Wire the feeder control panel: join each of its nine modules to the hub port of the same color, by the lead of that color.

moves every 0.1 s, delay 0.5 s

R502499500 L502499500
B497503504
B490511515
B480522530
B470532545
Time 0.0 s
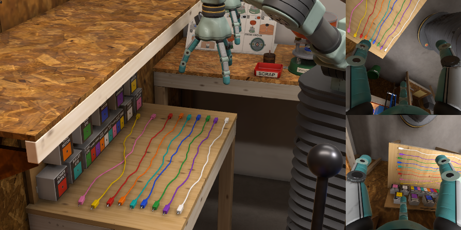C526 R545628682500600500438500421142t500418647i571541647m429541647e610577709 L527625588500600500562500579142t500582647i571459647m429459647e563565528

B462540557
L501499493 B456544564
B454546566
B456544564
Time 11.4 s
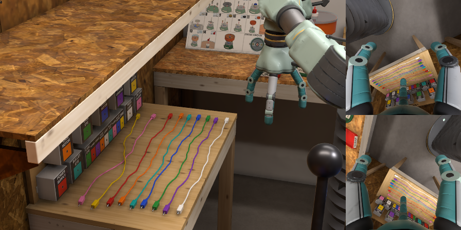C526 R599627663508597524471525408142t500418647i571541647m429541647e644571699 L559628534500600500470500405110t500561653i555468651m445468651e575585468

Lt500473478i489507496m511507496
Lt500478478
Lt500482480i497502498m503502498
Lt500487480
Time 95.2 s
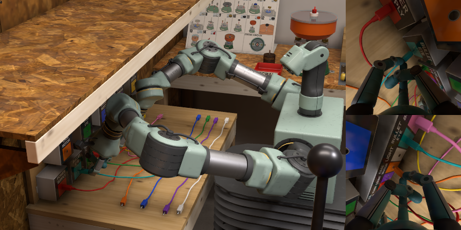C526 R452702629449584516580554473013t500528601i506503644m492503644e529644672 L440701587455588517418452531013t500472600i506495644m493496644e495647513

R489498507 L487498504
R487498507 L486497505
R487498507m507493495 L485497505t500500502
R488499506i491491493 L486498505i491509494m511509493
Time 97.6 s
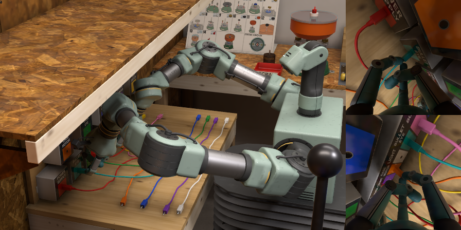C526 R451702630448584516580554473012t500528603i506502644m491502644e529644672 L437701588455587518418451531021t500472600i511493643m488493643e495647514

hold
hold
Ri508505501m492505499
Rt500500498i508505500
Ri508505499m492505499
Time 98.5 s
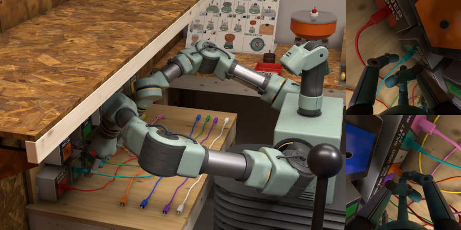C526 R451702630448584516580554473019t500528602i510504644m487505643e529644672 L437701588455587517418452531029t500472602i517490646m483490646e495647514

Rt500500502
Rm501500501
hold
hold
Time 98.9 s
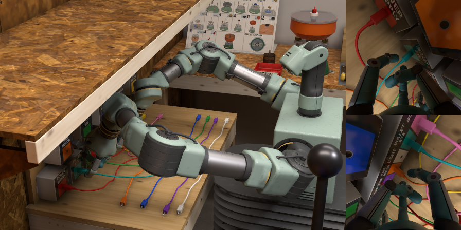C526 R451702630448584516580554473030t500528600i518510646m482510645e529644672 L437701588455587517418452531029t500472602i517490646m483490646e495647514

R503495500 L503495500
R506491500500501500500 L506491499
R513486504500504500500 L513486496500496500500
R522483509500509500500 L521483492500490501500
R534483520500517500500 L531485487499481501500
R544485531501524500500 L539488483499473502500
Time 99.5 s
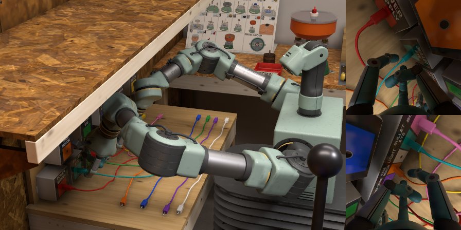C526 R451702630448584516580554473028t500528602i517510647m483510647e529644672 L437701588455587517418452531029t500472602i517490646m483490646e495647514

R551488540501530500500 L545492481499467502500
R554490544501533500500 L548494480498464502500e510474510
R556493545501535500500 L548496479498463502500e509474515
R556494546502536500500 L548496479498463502500
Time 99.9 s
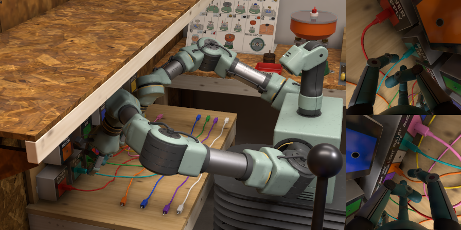C526 R455698631450584519578554469028t500528602i516510647m483510647e532639673 L442697586453587515417451526028t500472602i517490646m483490646e497643512

R557496546502536500500 L548497479498463502500
R557498546502536500500 L549498479498463502500
R557499546502536500500 L549499479498462502500
R557501546501536500500 L549500479498462502500
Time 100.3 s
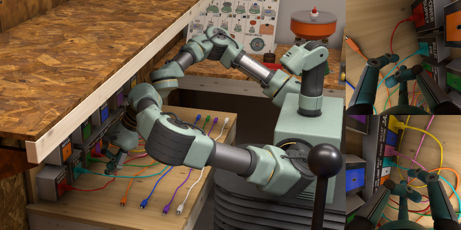C526 R471695644458584535564555446028t500528602i516510647m483510647e539631679 L456694579449586496414449495029t500472602i517490646m483490646e501635514

R556501546501536500500 L547501480498462502500
R555502545501536499500 L546502480498463502500
R551504542502535499500 L544504481498464502500
R545508537502532499500 L539506482498465501500
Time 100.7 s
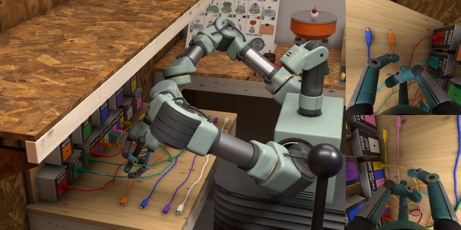C526 R490694660475583550537556426028t500528602i516510647m483510647e546627686 L471694571453585474424447462028t500472602i517490646m483490646e503629519

R533512528502526500500 L529511485498469501500
R522515519501520500500 L519515488499474501500
R511515511501514500500 L510516491499481501500
R505512506500509500500 L504513494499487501500
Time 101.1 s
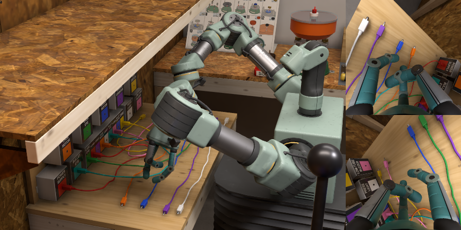C526 R509694675496582557505557418028t500528602i516510647m483510647e554626695 L487695564466583455448444435029t500472602i517490646m483490646e503627523

hold
R502502501500502500500 L501503499500497500500
L501500500
hold
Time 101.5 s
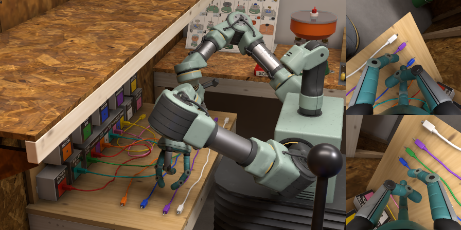C526 R520699684513581557481558421028t500528602i516510647m483510647e557629701 L497698559482581445474442423028t500472602i517490646m483490646e500632524

hold
hold
hold
hold
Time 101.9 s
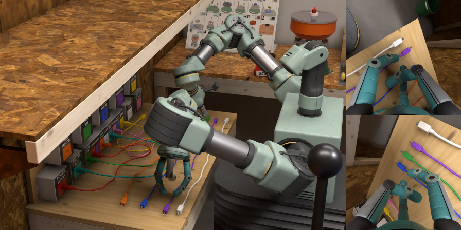C526 R521701685517581556477558422028t500528602i516510647m483510647e556631701 L497701558486581443481441421029t500472602i517490646m483490646e498634524

L500499499
hold
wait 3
R502503503 L501503496
R503508507 L500507492500501500500
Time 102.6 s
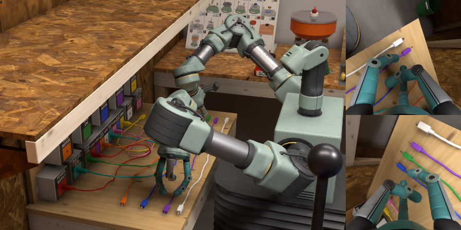C526 R521701685517581556477559422028t500528602i516510647m483510647e556631701 L497701558487581443481442421029t500472602i517490646m483490646e498634524

R504514511500501500500 L500513487
R504516512 L499515487
R504514509 L500514489
R503510505 L500510494
R502506502 L500505497
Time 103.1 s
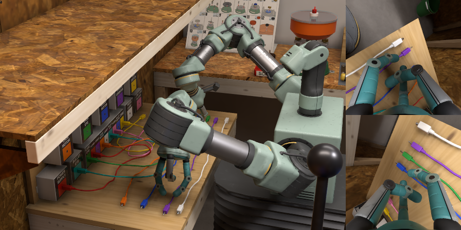C526 R521702686517581556477559422028t500528602i516510647m483510647e556632702 L497702557486581443481442421029t500472602i517490646m483490646e498635523

hold
Ri501502501m500503500 Li500499501m500499501
Ri502504502m499506501 Li501498502m500497502
Ri503506503m499508502 L501501499i501497503
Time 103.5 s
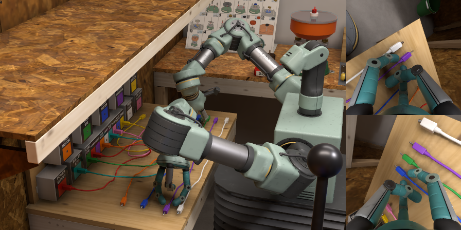C526 R522707689517581556476559423027t500528602i516509646m484509646e556635705 L496707553486581443480442421028t500472602i517490646m483491646e497638520

Ri504508504m498510503 Li502495503m498495503
Ri505510504m498512503 Li486506495m515507493
Li483508491m517507491
hold
Li491503494
Li491500496m509501495
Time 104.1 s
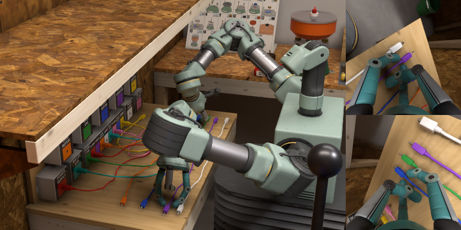C526 R522707689517581556476559423026t500528602i515508646m484508646e556635705 L496707553486581444480442421026t500472602i516492647m484492647e497638520

hold
Lt500500498
hold
Li492500496
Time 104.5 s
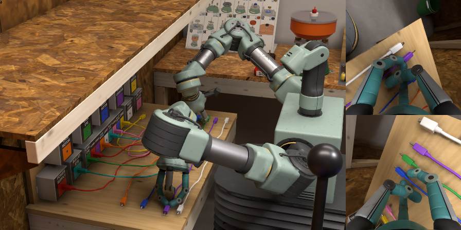C526 R522707689517581556476559423027t500528602i516509647m484509646e556635705 L496708553486581443480442421013t500472602i507498643m493497642e497639520

hold
hold
hold
hold
Ri485492493m514492494
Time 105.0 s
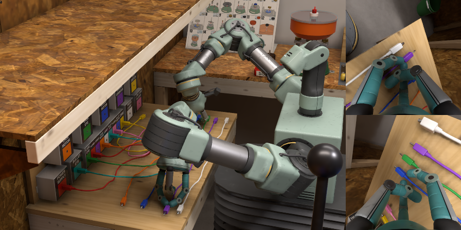C526 R522707689517581556476559423027t500528602i516509647m484509646e556635705 L497708553486581443480442421013t500472600i507497643m493497643e497639520

Ri484491492m515491493
Ri487492493m512492494
Ri492497496m508497496
Ri491499496m509498496
Ri491498496m509498496
Rt500500498i490498495m510497495
